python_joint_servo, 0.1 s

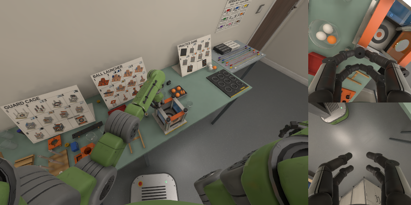R joints 70 -5 93 29 111 159 62, 233 -617 307, 0 0 -100, 93 -37 0, 32, tips 18 -24 146, 18 24 147, -18 24 147, -18 -24 147. L joints -27 21 62 8 36 -112 116, 562 -46 170, 0 0 -100, -60 -80 0, 20, tips 19 18 146, 18 -18 145, -18 -5 141, -18 5 141. Torso joints 827. Base. Camera 106 -8 843, 58 -4 -81, -6 -100 0
right.servo_j([1.223, -0.091, 1.622, 0.508, 1.929, 2.768, 1.090])
right.gripper.move(0.032)
right.move_thumb(0.018, -0.024, 0.146)
right.move_index(0.018, 0.024, 0.147)
right.move_middle(-0.018, 0.024, 0.147)
right.move_ring(-0.018, -0.024, 0.147)
left.servo_j([-0.466, 0.374, 1.075, 0.147, 0.636, -1.950, 2.023])
left.gripper.move(0.020)
left.move_thumb(0.019, 0.018, 0.146)
left.move_index(0.018, -0.018, 0.145)
left.move_middle(-0.018, -0.005, 0.141)
left.move_ring(-0.018, 0.005, 0.141)
torso.move(0.827)
base.move(0.000, 0.000, 0.000)

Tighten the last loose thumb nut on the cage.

right.gripper.move(0.033)
left.servo_j([-0.448, 0.396, 1.008, 0.213, 0.656, -1.979, 1.540])
left.gripper.move(0.005)
left.move_thumb(0.019, -0.003, 0.137)
left.move_index(0.018, 0.012, 0.132)
left.move_middle(-0.018, 0.010, 0.134)
left.move_ring(-0.018, -0.011, 0.134)
